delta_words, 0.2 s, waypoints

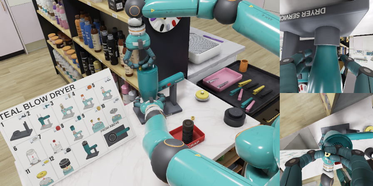R -38 488 812, -1 100 0, 97 1 26, 4, tips 0 -12 129, 12 4 127, -12 14 131. L -10 650 814, -9 34 94, -100 -1 -9, 74, tips 0 46 145, 12 -45 147, -12 -45 147. Base. Camera 735, -5 60 80, 100 8 0

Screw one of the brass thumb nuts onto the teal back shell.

R right 3 down 1 cw 30 close 4t500506496i500501501m500491496 L right 0 open 1t500500500i500500500m500500500 B500500500
